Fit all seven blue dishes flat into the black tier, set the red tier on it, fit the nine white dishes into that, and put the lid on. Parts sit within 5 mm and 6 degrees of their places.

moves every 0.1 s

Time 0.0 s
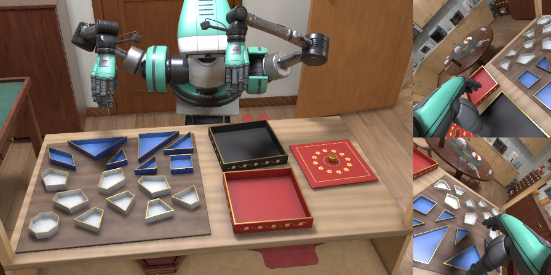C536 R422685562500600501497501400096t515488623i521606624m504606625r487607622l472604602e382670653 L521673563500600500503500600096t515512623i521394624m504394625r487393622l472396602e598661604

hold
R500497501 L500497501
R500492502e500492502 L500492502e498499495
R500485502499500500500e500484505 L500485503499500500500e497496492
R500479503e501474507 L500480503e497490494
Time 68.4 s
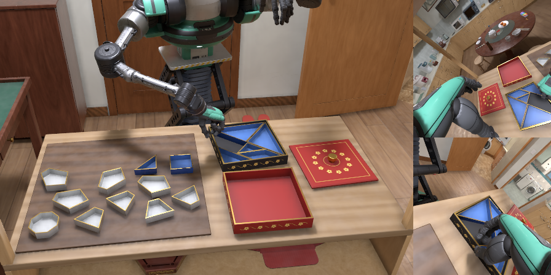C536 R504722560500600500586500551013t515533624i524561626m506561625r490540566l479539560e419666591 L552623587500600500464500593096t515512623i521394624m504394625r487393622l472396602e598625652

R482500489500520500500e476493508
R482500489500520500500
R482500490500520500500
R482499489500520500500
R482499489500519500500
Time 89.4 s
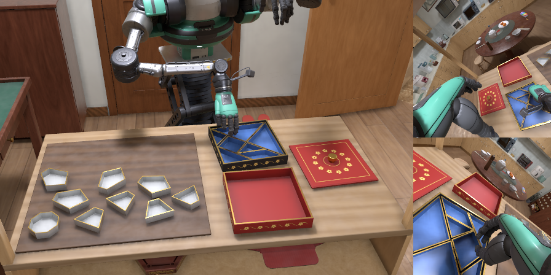C536 R524719562504600502514501401010t515535623i524561625m506559624r490540566l479539560e432669589 L552623587500600500464500593096t515512623i521394624m504394625r487393622l472396602e598625652

Rt500497501i500500501m500502501r500500499l500501500 B501501500
Rr500500501l500500501 B504508495
Rt499489504i501504502l500500501 B510521487
B517535478
B523545473
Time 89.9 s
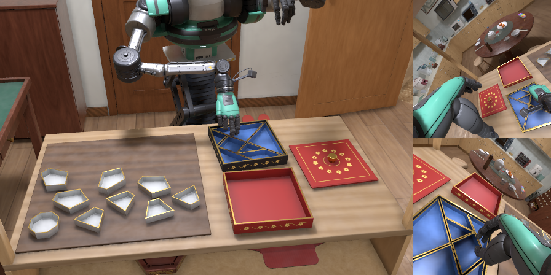C536 R527719560505600501511501401012t515533624i524560626m506561625r490540566l479539560e437669590 L555623585501600500467500594096t515512623i521394624m504394625r487393622l472396602e606625648

B526551470
B526550470
B522544473
B517532479
B509518488
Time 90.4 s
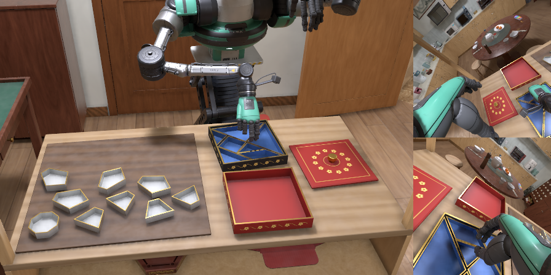C536 R543720553504600501501501400013t515533624i524560626m506561625r490540566l479539560e454669593 L575624575500600500477499597096t515512623i521394624m504394625r487393622l472396602e627625633

hold
B500501500
B500501499
B501503498
B502504498
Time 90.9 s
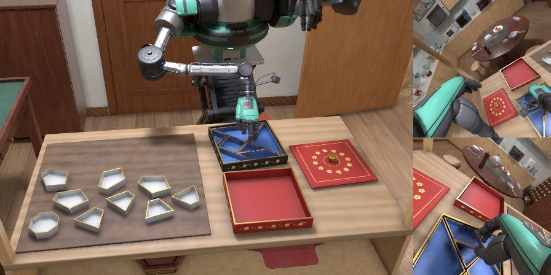C536 R542719553505600501500501400013t515533624i524560626m506561625r490540566l479539560e455669593 L573623575500600500478500597096t515512623i521394624m504394625r487393622l472396602e629625632

B503506498
B503506497
B503506496
B503507495
B504508495
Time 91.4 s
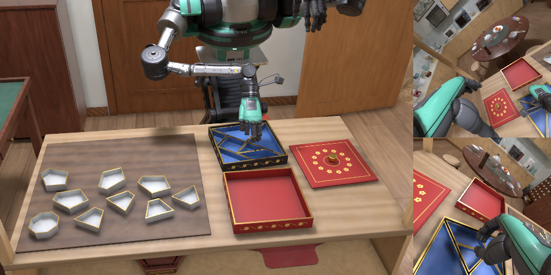C536 R544719552505600501499501400013t515533624i524560626m506561625r490540566l479539560e457669593 L576623573500600500478500598096t515512623i521394624m504394625r487393622l472396602e632625630

B504508495
B505509495
B505510494
B505510494
B504509494
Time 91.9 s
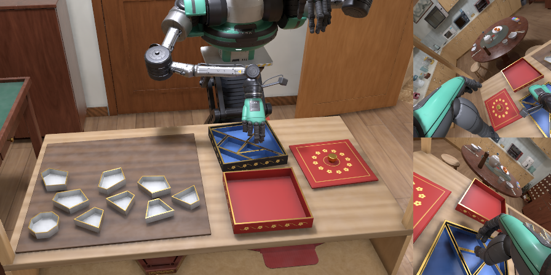C536 R547719551505600501497501400013t515533624i524560625m506561625r490540566l479539560e461669593 L579623571500600500480500598096t515512623i521394624m504394625r487393622l472396602e636625627

B504510494
B505510494
B505510494
B505510494
B505510494
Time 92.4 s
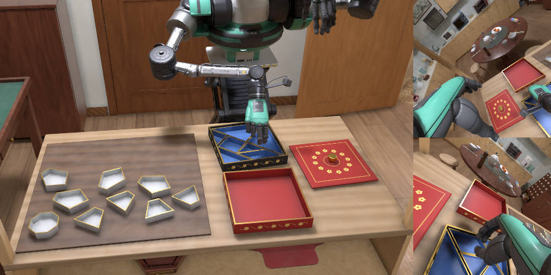C536 R549719549505600501495501400013t515533624i524560626m506561625r490540566l479539560e464669593 L582623569500600500483500598096t515512623i521394624m504394625r487393622l472396602e640625623

B505510494
B504509494
B504508495
B504507495
B504507496
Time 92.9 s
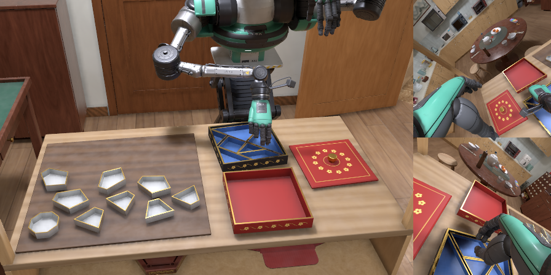C536 R552719548505600501493501400013t515533624i524560626m506561625r490540566l479539560e468669593 L585623567500600500485500599096t515512623i521394624m504394625r487393622l472396602e644625620

B503507496
B502506497
B502505497
B502504497
B502503498
